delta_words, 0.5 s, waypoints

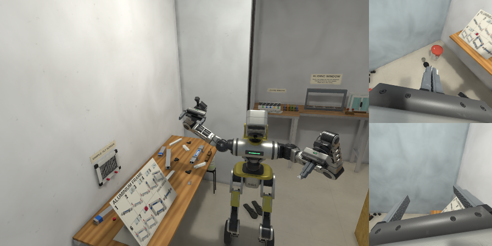R 1 478 1161, -38 7 -92, -90 -26 35, 110. L 504 640 833, -65 66 -37, -42 9 90, 2. Base. Camera 1061, -2 39 92, 100 6 0

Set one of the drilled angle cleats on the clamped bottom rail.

R left 1 L down 1 near 1 tipaway 0 close 1 B501500455
